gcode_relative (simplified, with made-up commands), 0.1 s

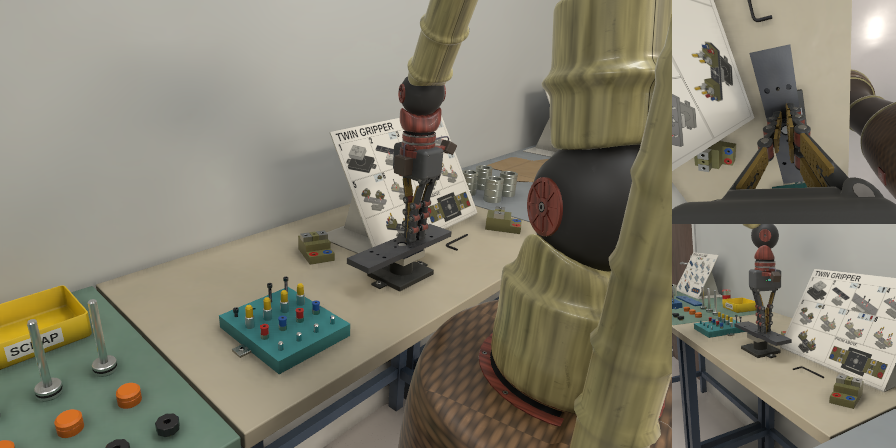R 416 -364 94, 0 -1 -100, -95 31 0, 7. Camera -35 507 504, 55 -74 -38, -80 -60 1

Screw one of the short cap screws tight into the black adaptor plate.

G91 G1 X-1.0 Y1.0 Z-0.1 A0.1 B-0.2 C-11.7 S0.0
